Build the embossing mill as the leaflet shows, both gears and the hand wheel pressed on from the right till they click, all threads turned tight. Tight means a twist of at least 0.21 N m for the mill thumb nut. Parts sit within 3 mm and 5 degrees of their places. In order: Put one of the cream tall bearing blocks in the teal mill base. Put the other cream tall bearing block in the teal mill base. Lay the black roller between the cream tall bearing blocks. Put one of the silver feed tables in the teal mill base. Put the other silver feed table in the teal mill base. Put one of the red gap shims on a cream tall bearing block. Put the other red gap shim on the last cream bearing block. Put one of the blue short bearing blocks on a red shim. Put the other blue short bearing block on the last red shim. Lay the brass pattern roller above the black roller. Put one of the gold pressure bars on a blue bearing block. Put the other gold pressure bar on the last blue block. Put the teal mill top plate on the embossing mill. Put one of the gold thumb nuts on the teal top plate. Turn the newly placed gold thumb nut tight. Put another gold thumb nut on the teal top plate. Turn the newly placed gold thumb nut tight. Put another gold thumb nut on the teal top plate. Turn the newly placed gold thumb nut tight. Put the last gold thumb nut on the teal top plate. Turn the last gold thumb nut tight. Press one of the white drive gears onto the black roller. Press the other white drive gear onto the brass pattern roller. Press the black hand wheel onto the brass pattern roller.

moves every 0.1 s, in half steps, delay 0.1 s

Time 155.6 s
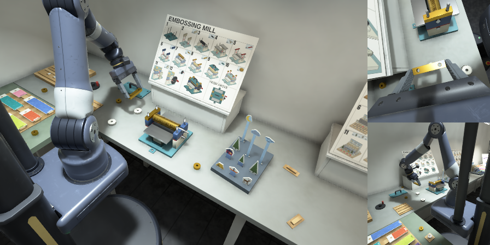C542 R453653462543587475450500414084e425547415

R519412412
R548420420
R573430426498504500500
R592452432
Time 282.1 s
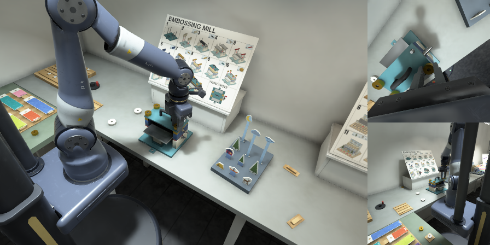C542 R502653407499600500545500410025e441541383

R500500500498612500500
R500500500498610500500
R500500500498610500500
R500500500498612500500
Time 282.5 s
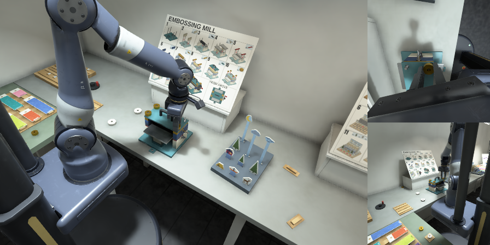C542 R502653407499600500463500407025e441541383

R500500500498610500500
R500500500498610500500
R500500500500610500500
R500500500500610500500
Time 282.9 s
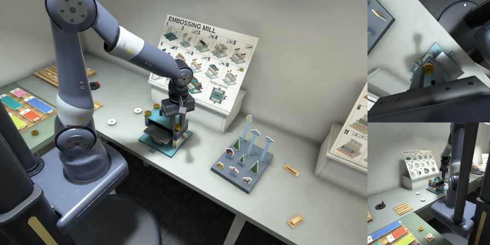C542 R502653407500600500406500466025e441541383

R500500500500610500500
R500500500498610500500
R500500500498608500500
R500500500500590500500
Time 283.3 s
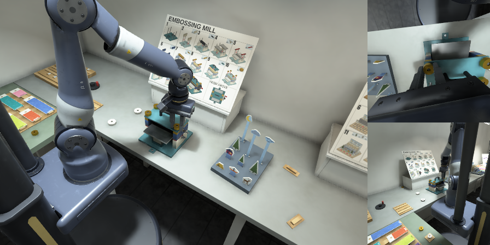C542 R502653407500600500411500546025e441541383

R500500500500568500500
R500500500500538500500
hold
hold
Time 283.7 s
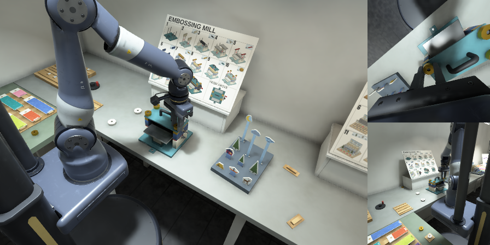C542 R502653407500600500438500578025e441541383

R500500500500498500510
hold
R500500500500496500500
R500500500500490500500
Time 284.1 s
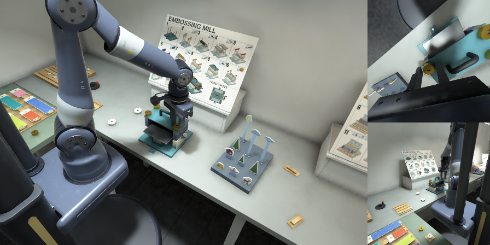C542 R502654407500600500437500578035e441541383

R500500500500470500500
R500500500500446500500
R500498498500420500500
R500498498500402500500
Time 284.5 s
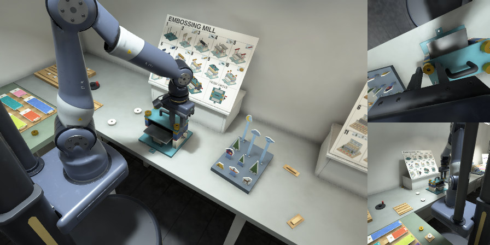C542 R502654407500600499417500555035e442541383

R500500500500392500500
R500500500500390500500
R498500500500392500500
R498500500502390500500
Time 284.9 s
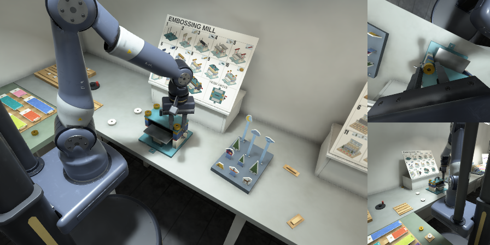C542 R502654407500600499402500478035e441541383

R500500500502390502500
R500500498500390500500
R500500498500392500500
R500498500500390500500
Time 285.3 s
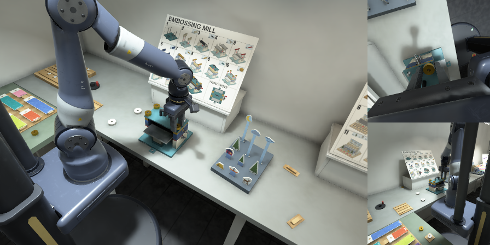C542 R502654407500600500452500412035e441541383

R500498500500390500500
R500500500500390500500
R500500500500392500500
R500500500500390500500
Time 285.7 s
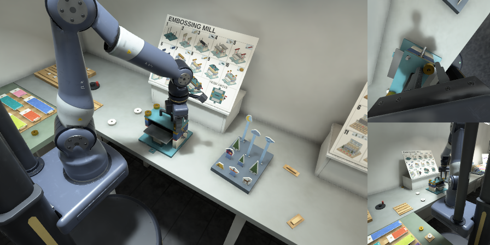C542 R502654407500600500532500405035e441541383

R500500500500390500500
R500500500500390500500
R500498500500390500500
R498498498500392500500
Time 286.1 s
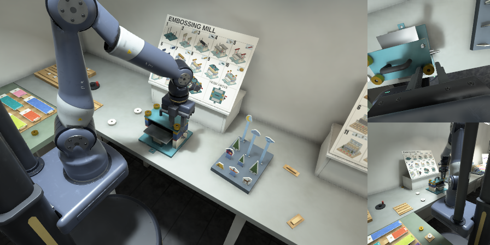C542 R502654407500600500592500460035e441541383

R500500498500392500500
R500500500500390500500
R500500500500390500500
R500500500500390500500
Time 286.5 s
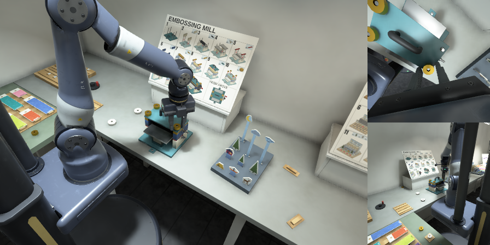C542 R502653407500600500591500541035e441541383

R500500500500390500500
R500500500500394500500
R498500500500410500500
R500500498500436500500
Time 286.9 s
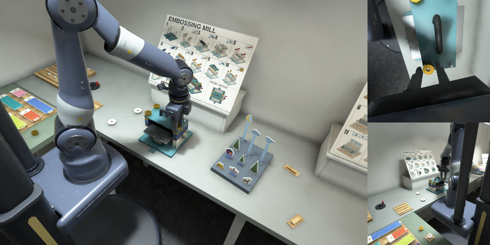C542 R502654407500600499534501594035e441541383

R500498498500464500500
hold
hold
R500500500
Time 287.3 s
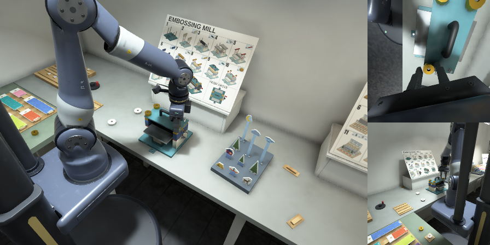C542 R502653407500600499511501599035e441541383

R500500500500500500480
hold
hold
hold
